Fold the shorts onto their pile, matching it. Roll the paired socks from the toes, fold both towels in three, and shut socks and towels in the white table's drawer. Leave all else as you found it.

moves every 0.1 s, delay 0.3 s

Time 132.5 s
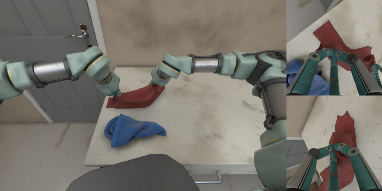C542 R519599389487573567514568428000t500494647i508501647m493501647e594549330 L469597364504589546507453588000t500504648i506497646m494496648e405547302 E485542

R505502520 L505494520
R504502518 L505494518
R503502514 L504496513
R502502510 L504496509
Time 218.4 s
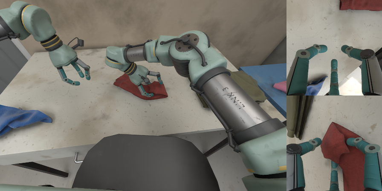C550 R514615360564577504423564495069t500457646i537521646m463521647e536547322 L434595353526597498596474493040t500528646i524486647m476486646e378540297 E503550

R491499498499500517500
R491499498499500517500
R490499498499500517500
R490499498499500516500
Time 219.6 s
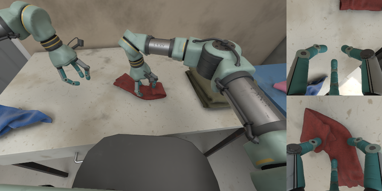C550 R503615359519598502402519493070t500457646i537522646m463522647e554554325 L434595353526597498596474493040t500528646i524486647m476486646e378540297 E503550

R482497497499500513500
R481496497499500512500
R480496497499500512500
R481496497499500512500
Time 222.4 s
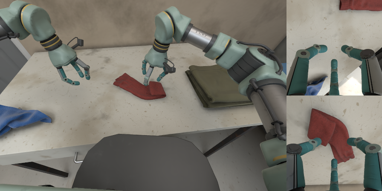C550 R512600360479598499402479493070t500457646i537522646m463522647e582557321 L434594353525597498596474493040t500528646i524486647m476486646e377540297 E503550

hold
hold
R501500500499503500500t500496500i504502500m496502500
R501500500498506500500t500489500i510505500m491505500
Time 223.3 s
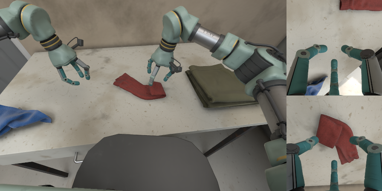C550 R516601361479598498402479500088t500447646i545526646m455526647e584558320 L434594353526597498596474493040t500528646i524486647m476486646e377540297 E503550

R503506501496517501500
R503507501496516501500
R503507501496516501500
R503508501496514501500
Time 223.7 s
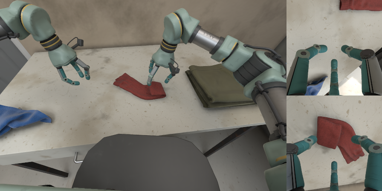C550 R517602361478597498404478517091t500446646i546527646m453527647e584560320 L434594353525597498596474493040t500528646i524486647m476486646e377540297 E503550

R503508501497512501500
R503508500498509500500
R503509500498507500500
R503510500499504500500
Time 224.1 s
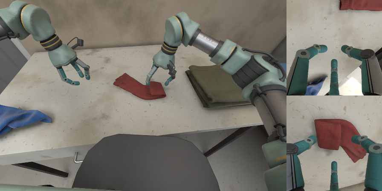C550 R518605362476597497408479534091t500446646i546527646m453527647e585563320 L434594353525597498596474493040t500528646i524486647m476486646e377540297 E503550

R502511500
R502513499
R502514499
R502515498
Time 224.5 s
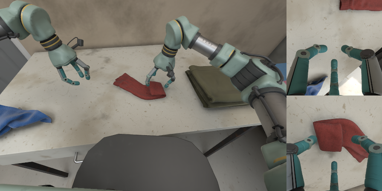C550 R518608362476597497411479541091t500446646i546527646m453527647e585566319 L434594353525597498596474493040t500528646i524486647m476486646e377540297 E503550

R503515499
R503512499
R503510499
R504506499
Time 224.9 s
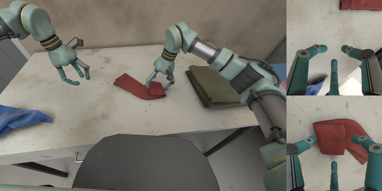C550 R519613362476597497411479541091t500446646i546527646m453527647e585569319 L434594353526597498596474493040t500528646i524486647m476486646e377540297 E503550

R505503499
R507501500
R508500500
R509499500
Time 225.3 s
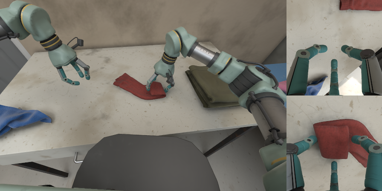C550 R519616363476597497411479541091t500446646i546527646m453527647e586571318 L434594353526597498596474493040t500528646i524486647m476486646e377540297 E503550

R510499500
R509499499
R507499499
R505499499
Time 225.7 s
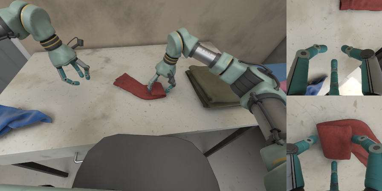C550 R521617363476597497411479541091t500446646i546527646m453527647e587571318 L434594353526597498596474493040t500528646i524486647m476486646e377540297 E503550

hold
hold
hold
Rt500511500i491495500m498501500
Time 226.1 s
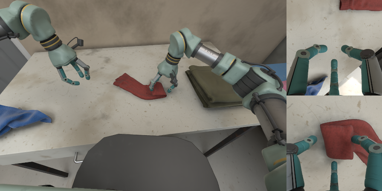C550 R523617363476597497411479541091t500446646i546527646m453527647e589571317 L434594353525597498596474493040t500528646i524486647m476486646e377540297 E503550

Rt500519501i488493501
Rt500519501i488493501
Rt500517500i489493501
Ri488493500
Ri489494499
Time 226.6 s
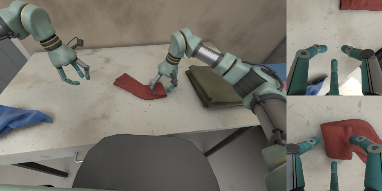C550 R524617363476597497411479541081t500456647i540523647m452528647e589571317 L434594353526597498596474493040t500528646i524486647m476486646e377540297 E503550

hold
hold
hold
hold
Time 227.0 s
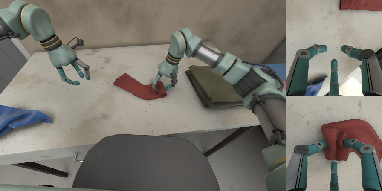C550 R524617363476597497411479541059t500473647i526515647m452528647e589571317 L434594353526597498596474493040t500528646i524486647m476486646e377540297 E503550

hold
Rt500504500i496498500
hold
hold
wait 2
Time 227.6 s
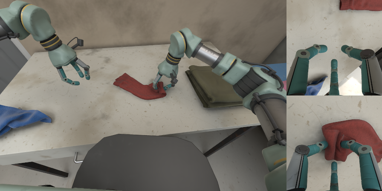C550 R524617363476597497411479541054t500476647i521512647m452528647e589571317 L434594353525597498596474493040t500528646i524486647m476486646e377540297 E503550

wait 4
R500498499501500497500
R499498498501500493500
R497497498502501488500
R496497497502501485500
R495497497502501482500
R496497497502501480500
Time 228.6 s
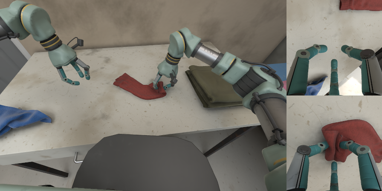C550 R523617363480598498411482541052t500477647i520512647m452528647e587569318 L434594353525597498596474493040t500528646i524486647m476486646e377540297 E503550

R496497498502501479500
R496497498503501479500
R495497498502501480500
R495497498502501481500
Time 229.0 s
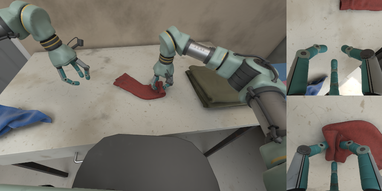C550 R523616362498600500409499542052t500477647i520512647m452528647e579562321 L434594353525597498596474493040t500528646i524486647m476486646e377540297 E503550

R495498499502502480500
R495498498502502480500
R494498499502502479500
R494498499501501479500
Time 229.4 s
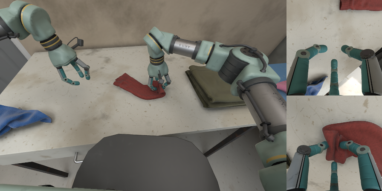C550 R522616362520598501411517543052t500477647i520512647m452528647e568555324 L434594353525597498596474493040t500528646i524486647m476486646e378540297 E503550

R494498499501501479500
R495498499502501480500
R495498499502502481500
R495498499502502482500
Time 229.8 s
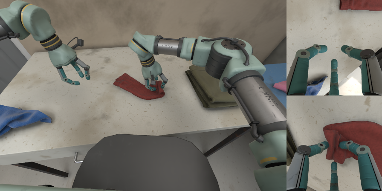C550 R520615362541591502418536545052t500477647i520511647m452528647e554551325 L434594353525597498596474493040t500528646i524486647m476486646e378540297 E503550

R496498499501501484500
R496498498501501486500
R497498498501501489500
R498498499501501491500
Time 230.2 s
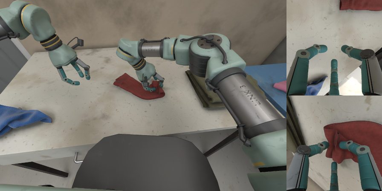C550 R519615362557582502427549546052t500477647i520511647m452528647e544549324 L434594353525597498596474493040t500528646i524486647m476486646e378540297 E503550

R499498499
R500499499501500497500
hold
hold
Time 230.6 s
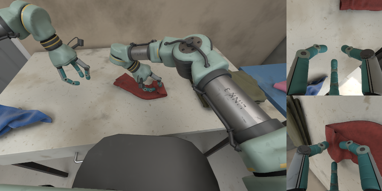C550 R518614362568573502435559548052t500477647i520511647m452528647e533550322 L434594353525597498596474493040t500528646i524486647m476486646e378540297 E503550

hold
Rt500489500i510506500
hold
hold
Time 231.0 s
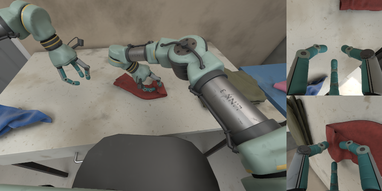C550 R518614362569572502436560548052t500477647i520511647m452528647e532550322 L434594353525597498596474493040t500528646i524486647m476486646e378540297 E503550

hold
hold
hold
hold
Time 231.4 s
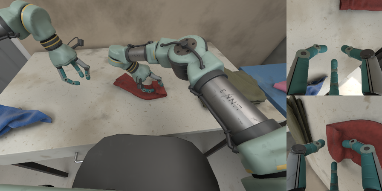C550 R518614362569572502436560548064t500466647i527515646m452528647e532550322 L434594353525597498596474493040t500528646i524486647m476486646e378540297 E503550

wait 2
R500498498500500502500
R499497498500500503500
R497495498500500506500
R496493498499500508500
R496492498499500510500
R496491498499500511500
R497491498500500511500
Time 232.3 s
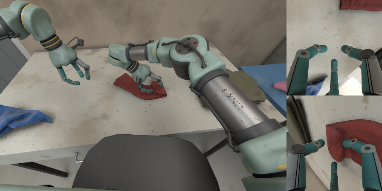C550 R517614362567574502434558548065t500466647i528516646m452528647e534549322 L434594353526597498596474493040t500528646i524486647m476486646e378540297 E503550

R499490499500500512500
R500490499500499513500
R502490499499499513500
R503490498499498515500
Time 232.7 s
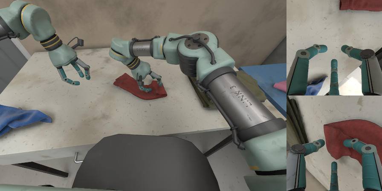C550 R515612362558581502428550547066t500466647i529517646m452528647e540547323 L434594353526597498596474493040t500528646i524486647m476486646e378540297 E503550

R503490498499498516500
R504490498499498517500
R504490498499498518500
R504490497498498518500
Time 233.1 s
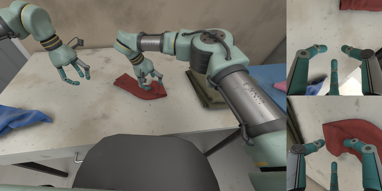C550 R515610362546589502421540546066t500466647i529517646m452528647e550546324 L434594353526597498596474493040t500528646i524486647m476486646e378540297 E503550

R504490497498498518500
R505491497499498518500
R505491498499498517500
R505492498499498516500
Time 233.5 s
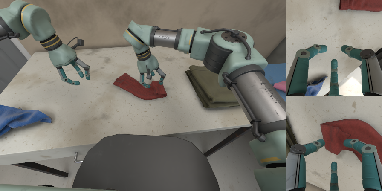C550 R515607362528596502414525544066t500466647i529517646m452528647e561548324 L434594353526597498596474493040t500528646i524486647m476486646e378540297 E503550

R504493498499498514500
R503494498499499512500
R503495498499499510500
hold
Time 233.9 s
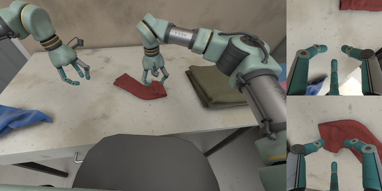C550 R516605361511599501410509542066t500466647i529517646m452528647e571551323 L434594353526597498596474493040t500528646i524486647m476486646e378540297 E503550

hold
R501498499
hold
hold
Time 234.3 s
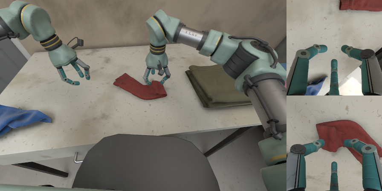C550 R516604361501600500409501541066t500466647i529517646m452528647e575553323 L434594353525597498596474493040t500528646i524486647m476486646e377540297 E503550

R501503499
R502509500
R502516500
R502520501
R502523502
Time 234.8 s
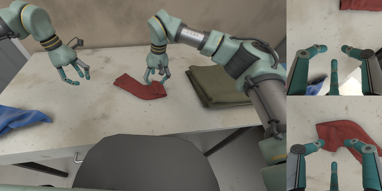C550 R516605361500600500409500541066t500466647i529517646m452528647e575554323 L434594353526597498596474493040t500528646i524486647m476486646e378540297 E503550

R502523502
R502521501
R502516501
R502510500
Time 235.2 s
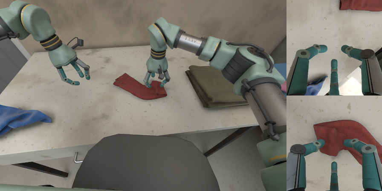C550 R517612362500600500409500541066t500466647i529517646m452528647e575559323 L434594353525597498596474493040t500528646i524486647m476486646e378540297 E503550

hold
R501501499
hold
hold
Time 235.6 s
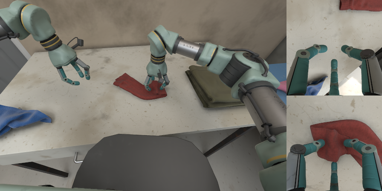C550 R517616362500600500409500541066t500466647i529517646m452528647e575561322 L434594353525597498596474493040t500528646i524486647m476486646e378540297 E503550

hold
Rt500511502i493496502
Rt500512502i492495502
Rt500514500i491495500
Rt500518497i488493498
Rt500519495i488493497
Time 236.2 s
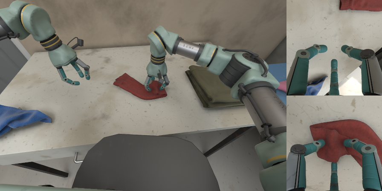C550 R517616362500600500409500541064t500468648i529517647m452528647e575562322 L434594353526597498596474493040t500528646i524486647m476486646e378540297 E503550

Rt500517495i488493497
Ri488493496
Ri489492496
Ri489491495
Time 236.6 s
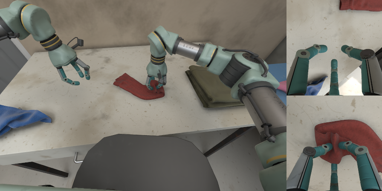C550 R517616362500600500409500541040t500490646i516509647m452528647e575562322 L434594353525597498596474493040t500528646i524486647m476486646e378540297 E503550

Rt500505497
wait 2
R502496499501501498500
R504492499501501495500
R506487498501500492500
R507485498502500489500
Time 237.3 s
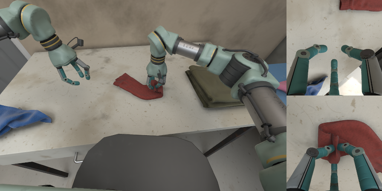C550 R517616362500600500409500541035t500493645i511509647m452528647e575562322 L434594353525597498596474493040t500528646i524486647m476486646e378540297 E503550

R508484498502500486500
R508485498502500484500
R508486498502500482500
R508488498502500481500
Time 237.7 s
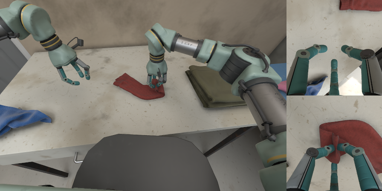C550 R519612362510599502409509541035t500493646i511508647m452528647e572556323 L434594353525597498596474493040t500528646i524486647m476486646e377540297 E503550

R507489498503500478500
R507490497503500476500
R507492497503500475500
R507493497503501476500
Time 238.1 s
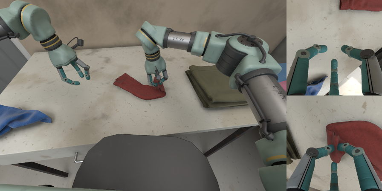C550 R522609362530595503413526541035t500493646i511508647m452528647e565548324 L434594353525597498596474493040t500528646i524486647m476486646e378540297 E503550

R506494497503500479500
R505494498502500483500e467486496
R504496498501500489500e476490497
hold
